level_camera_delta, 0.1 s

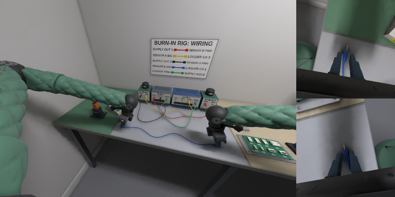R 386 516 340, 33 94 -8, -23 0 -97, 21. L -170 516 477, -33 94 8, 23 0 97, 21. Base. Camera 541, 0 54 84, 100 0 0

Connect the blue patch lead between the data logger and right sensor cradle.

R500510499500500500500 L499510500500500500500 B500500500
